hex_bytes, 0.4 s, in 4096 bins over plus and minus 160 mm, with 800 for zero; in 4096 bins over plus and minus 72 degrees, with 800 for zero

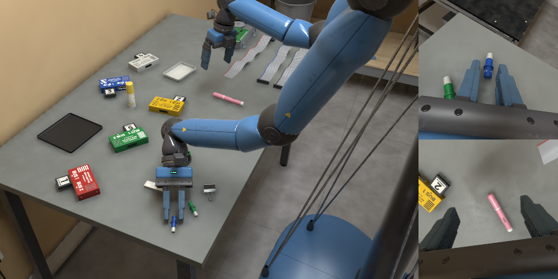R 29 739 1307, -16 99 2, 77 11 63, 94. L -86 854 717, 1 60 -80, -100 0 -1, 27. Base. Camera 873, 0 64 77, 100 -1 0

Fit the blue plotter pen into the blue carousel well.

8008008008008008000007FC801803800800800FFF800800800
